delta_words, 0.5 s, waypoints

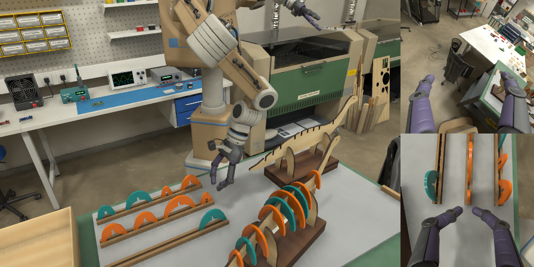R 20 536 641, -39 90 -18, -42 0 91, 17, tips 0 -17 146, 0 17 146. L 530 181 1307, 61 52 -60, -42 -43 -80, 126, tips 0 75 146, 0 -74 147. Base. Camera 619, -3 49 87, 100 6 0

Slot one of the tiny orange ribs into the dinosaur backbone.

R left 20 down 46 near 8 tipaway 0t500500500i500500500 L right 0 tipaway 0 B500500500
